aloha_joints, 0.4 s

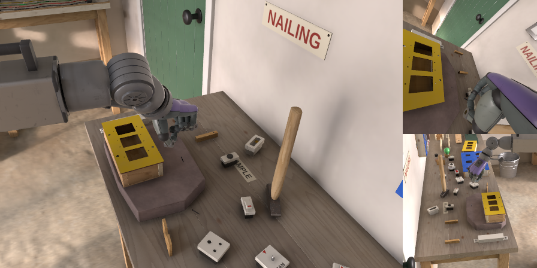R joints 9 91 132 24 -61 -60, 754 -46 149, 12 -16 -98, 75 66 -2, 0, tips 18 42 102, 20 51 102, 7 32 70, -8 29 64, -17 31 57. Torso joints 663. Base. Camera 543 -547 601, 37 69 -62, 89 -45 3
[0.160, 1.584, 0.132, 0.411, -1.059, -1.053, 0.00, 0.018, 0.042, 0.102, 0.020, 0.051, 0.102, 0.007, 0.032, 0.070, -0.008, 0.029, 0.064, -0.017, 0.031, 0.057, 0.663, 0.000, 0.000, 0.000]

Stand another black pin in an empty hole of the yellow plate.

[0.073, 1.559, 0.086, 0.118, -0.789, -0.936, 0.00, 0.019, 0.046, 0.101, 0.021, 0.046, 0.099, 0.007, 0.033, 0.069, -0.008, 0.029, 0.063, -0.016, 0.031, 0.057, 0.663, 0.000, 0.000, 0.000]
